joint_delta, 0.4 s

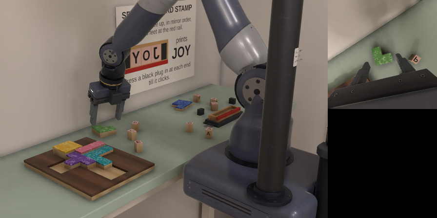R joints -16 38 99 -17 28 -139, 522 99 55, 31 -6 -95, -19 -98 0, 72. Torso joints 494. Camera -434 845 496, 66 -68 -32, -72 -70 1

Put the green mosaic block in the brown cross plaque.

R500536505472461531500
